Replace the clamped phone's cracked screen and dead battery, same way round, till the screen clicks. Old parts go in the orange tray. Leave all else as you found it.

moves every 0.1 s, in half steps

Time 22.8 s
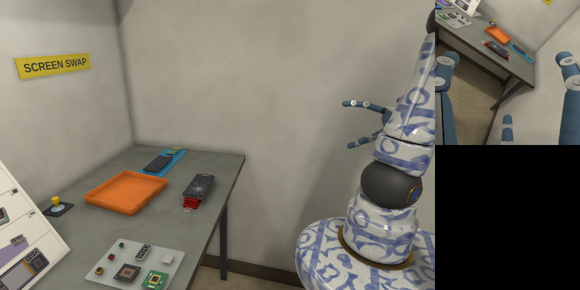C522 R600564434405527516515497599142t500418647i571541647m429541647e613493386

hold
R500504500
R500518500e500518500
R500534500e499536498
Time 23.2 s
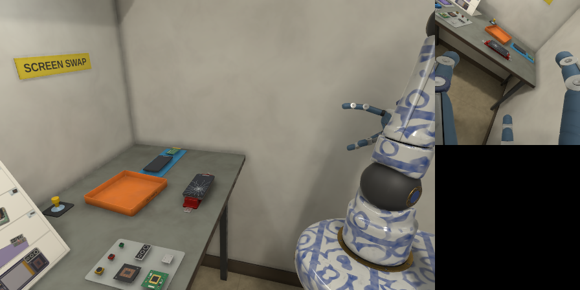C522 R600567434405527516515497599142t500418647i571541647m429541647e613495386

R500546500e500546500
R500554500e505546504
R500550500e504544502
R500542500e500542500
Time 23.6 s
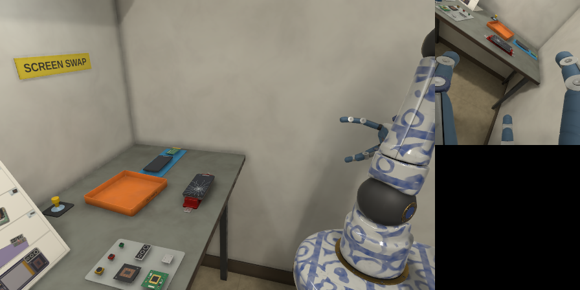C522 R600578434405527516515497599142t500418647i571541647m429541647e614505386

R500540500e499542498
R500536500e495540496
R500520500e491530494
hold
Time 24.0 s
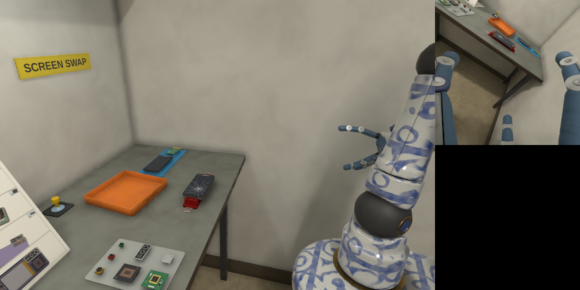C522 R600584434405527516515497599142t500418647i571541647m429541647e613513385

hold
hold
hold
R500498500
R500488500t500506500i495497500m505497500
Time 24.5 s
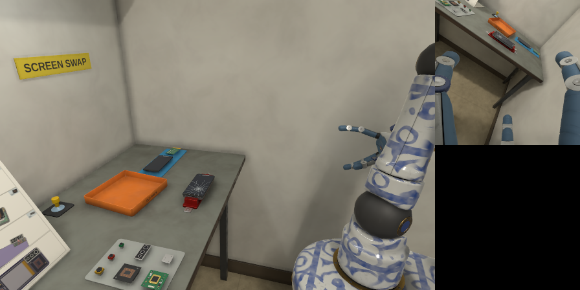C522 R600584434405527516515497599142t500418647i571541647m429541647e613513385

R500478500t500512500i490494500m510494500
R500474500t500511500i490494500m510494500
R500474500t500509499i491495499m509495499
R500484500t500506500i491495500m509495500
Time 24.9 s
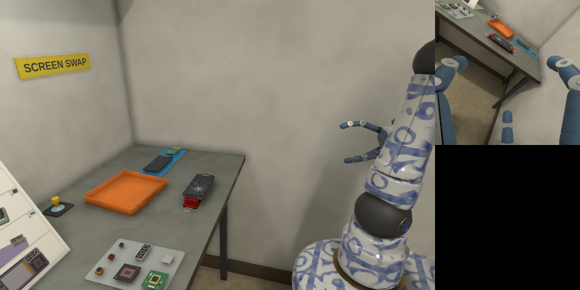C522 R600578434405527516515497599121t500431647i559534647m441534647e609512384

Rt500505500i490495500m510495500
Rt500506500i490494500m510494500
Rt500507500i490494500m510494500
Rt500508500i490494500m510494500
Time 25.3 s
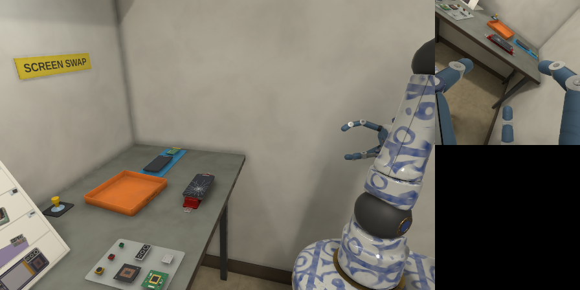C522 R600578434405527516515497599099t500438647i548528647m452528647e609512384

Rt500508500i490494500m510494500 B504500502
Rt500508500i490494500m510494500 B511500505
Rt500508500i496498500m504498500 B520500509
Rt500509500i496498500m504498500 B528500513
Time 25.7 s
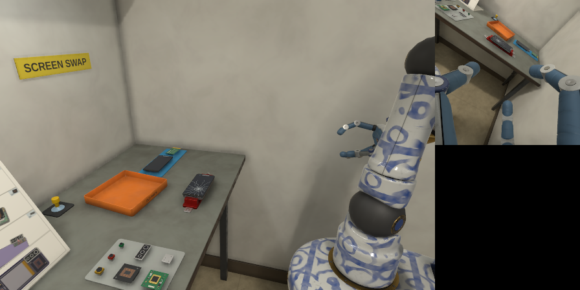C522 R595578436405527514514497599076t500448647i537522647m463522647e605512386

Rt500510500 B535499516
Rt500506499i490494498m510494498 B541499519
R498500501t500501500i499499500m501499500 B546500521
Rt500503500i498499500m502499500 B550501523
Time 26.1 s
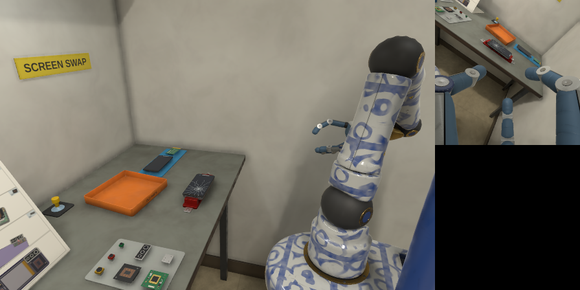C522 R576578443404527509508497600061t500457646i532518646m468518646e589512394

Ri504502501m496502501 B553500524
Rt500502500 B554500525
B553500525
B551500524
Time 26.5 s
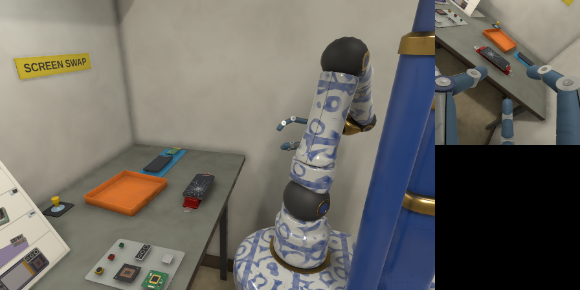C522 R550578451404527502501497600065t500459647i535520647m465520647e566512402

B548500522
B543500520
B537500517
B531500514
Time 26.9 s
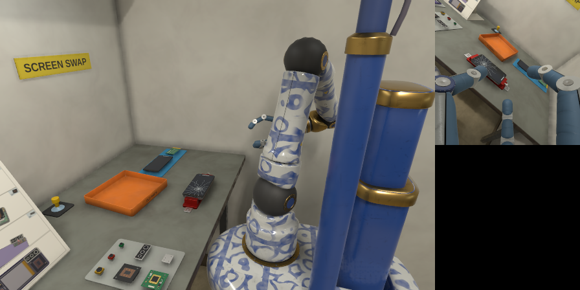C522 R528578456404527496495497600065t500459647i535520647m465520647e547512409

B522499510
B514499506
hold
hold
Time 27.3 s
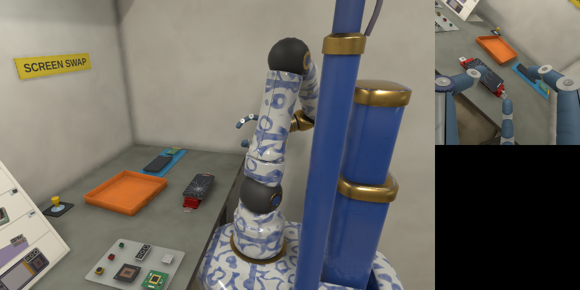C522 R520578458404527494493497600065t500459647i535520647m465520647e540512411

hold
hold
hold
hold
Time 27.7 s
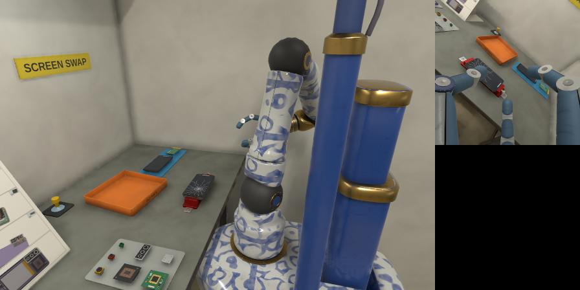C522 R521578458404527494493497600066t500459647i535520647m465520647e541512411

hold
R498502501499498498500
R493504505500492496500
R489506509501488493500
R486510513504484489500
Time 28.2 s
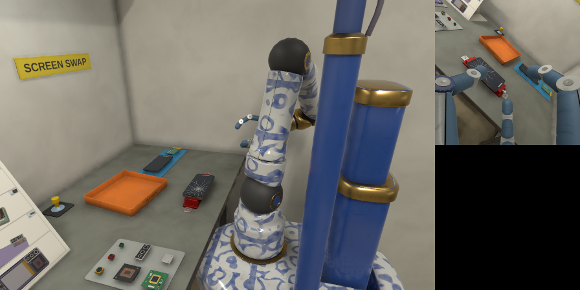C522 R519579459405529489488497599066t500459647i535520647m465520647e541512412

R480514515506478489500
R476516519507472486500e493506529
R468520523507470482500e487506534
R462522528509466481500e485506535
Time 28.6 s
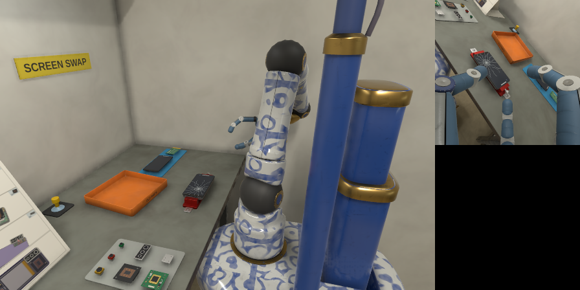C522 R514583462413540473468495595066t500459647i535520647m465520647e540513418

R455522531513462479500e484508538
R445524535515460478500e476510539
R435526535518458477500e466510541
R425526537521454478500e459512540
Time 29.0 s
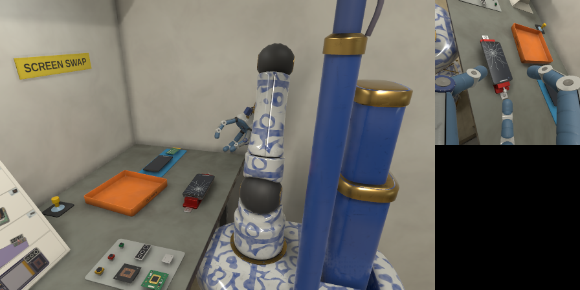C522 R503588469432557454440493580066t500459647i535520647m465520647e535515427

R413524536525452478500e450512540
R400524535529450481500e441514535
R387522530531450482500e432514530
R373520523533450486500e425516522
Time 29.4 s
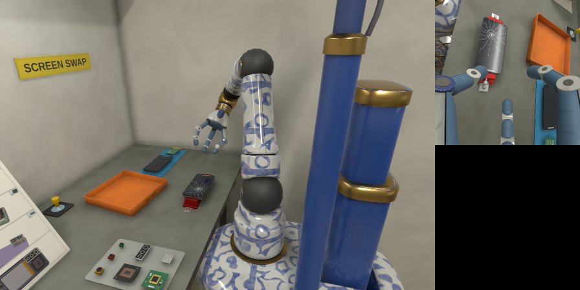C522 R483594477461575447414491550066t500459647i535520647m465520647e522519435

R360516514535450489500e419516514
R352514502536450493500e416518502
R343510486540450496500e411516491
R337506471539450498500e411518480
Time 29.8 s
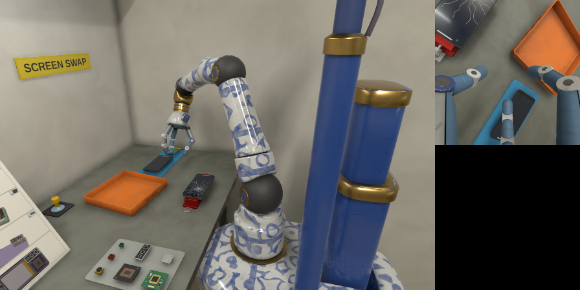C522 R452598477485590458401489511066t500459647i535520647m465520647e504523437

R338500455536452502500e414518472
R337498438536454506500e419518464
R344494424534456509500e425516454
R353490414532458512500e432516449
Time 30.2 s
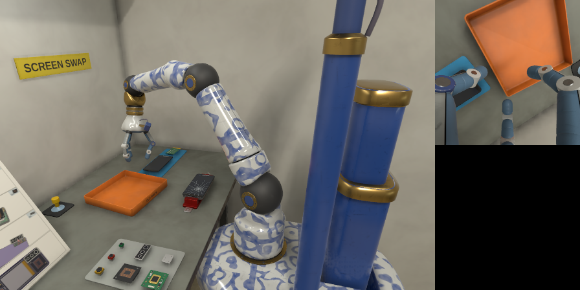C522 R417597466494598479404489474066t500459647i535520647m465520647e485528430

R364488405528460514500e439516446
R380486400525464513500e449514444
R394484398522466515500e456512445
R411486402517470514500e466510447
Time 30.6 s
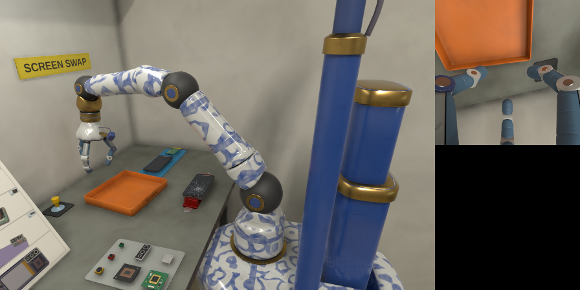C522 R391595445489599496417489446066t500459647i535520647m465520647e473531418

R426486412515474513500e473510453
R443488425513480510500
R457490438508484509500
R470492452506488508500
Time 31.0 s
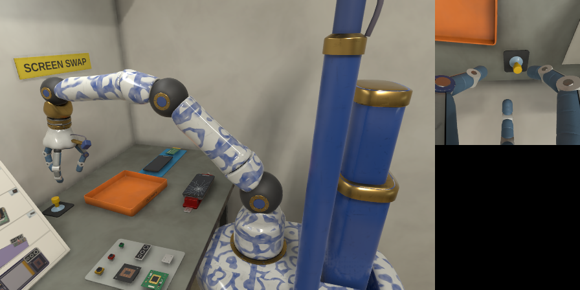C522 R378592429483599502426489433066t500459647i535520647m465520647e468534409

R483494472
R492498491501498502500
R497500499
hold
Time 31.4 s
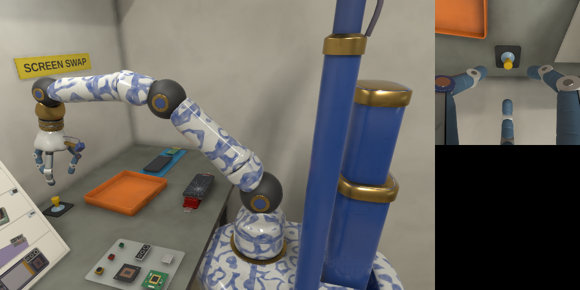C522 R375591424480598504430488430066t500459647i535520647m465520647e467534408

hold
R496510502500500496500t500504500i496498500m504498500
R492524501499500492500t500510500i491495500m509495500
R481544502496500486500t500512500i489494500m511494500
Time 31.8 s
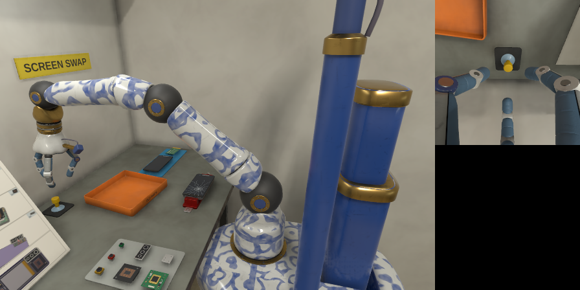C522 R373595424484599503429490430054t500465647i530517647m470517647e465537408

R474558505497500484500t500512500i490495500m510494500
R472572506499500487500t500504499i494496498m506496498
R476574504t500501500i498499500m502499500
R484566503499500498500t500503500i496498499m504498499
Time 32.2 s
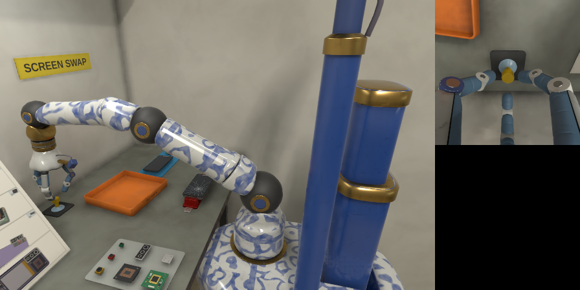C522 R368610425492600502429495430038t500472646i523513646m477513646e454551410

R492556501498500496500t500509498i490495497m510495497
R498542501498500496500t500501500i499499500m501499500
R500528500500500496500t500499501i502501501m498501501
R500514500m495503502
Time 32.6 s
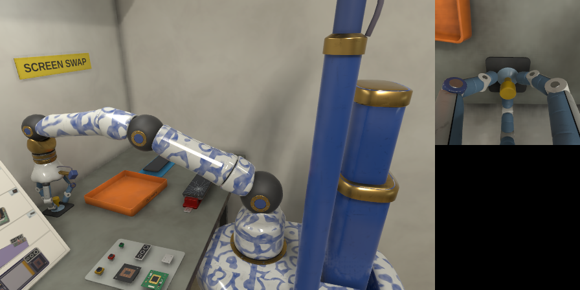C522 R368618425495600501429497430030t500475646i519511646m481511646e451557411

R500504500
hold
hold
R500500500t500504500i498499500m502498500
Rt500506500i496497500m504497500
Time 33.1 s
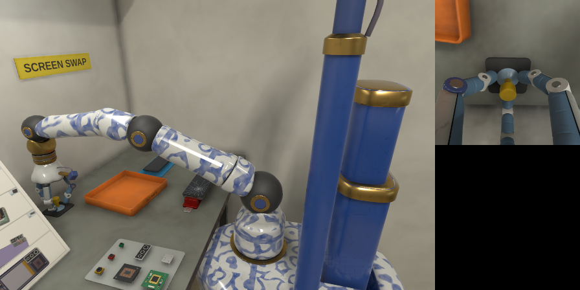C522 R368619425495600501429497430034t500475647i522513647m478513647e451557410

R500500500t500506500m504497500
Rt500506500i496497500m505498500
Rt500506500i495498500m505498500
Rt500506500i495498500m505498500
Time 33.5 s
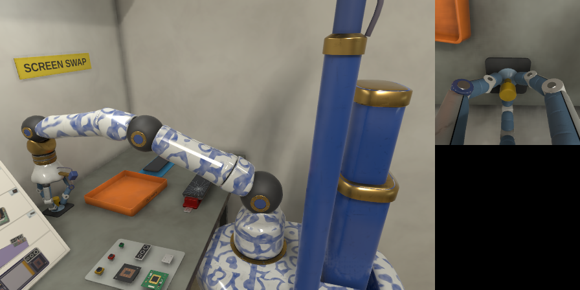C522 R368619425495600501429497430023t500482647i517510647m483510647e451557410

Rt500506500i495498500m505497500
Rt500506500i495497500m505497500
R500490500t500506500i496497500m505497500
R500480500499500503500i495497500m505497500
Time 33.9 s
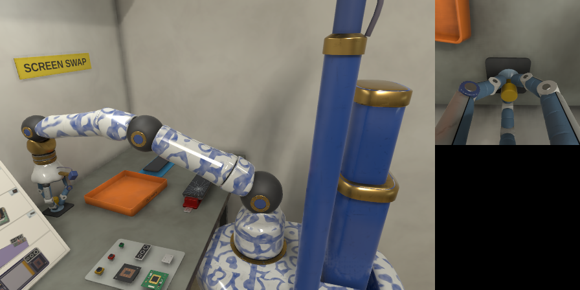C522 R368618425495600501429497430010t500489648i512507647m488507647e451557410

R500476500500500504500t500504498i496497498m504498498
R503478501502500504500t500509495i488493493m511493493
R502486499501500502500t500515491i482489487m517490488
R500494500t500511493i485491490m514492491
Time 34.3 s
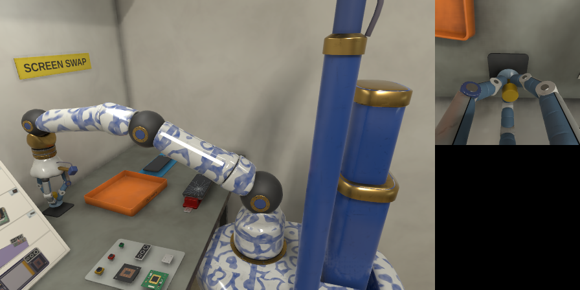C522 R368614425492600502429496430006t500491647i511507647m490506647e453554410

Rt500511494i486492491
hold
R502498499
R503486501
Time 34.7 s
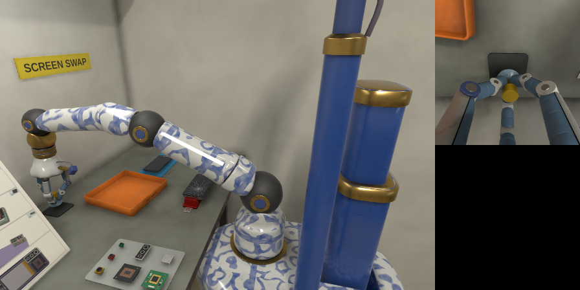C522 R368613425492600501429496430006t500491646i511507647m490506647e453554410

R505472502502500504500
R521454504503500512500
R543442508503500523500
R561442510507500530500i485491491
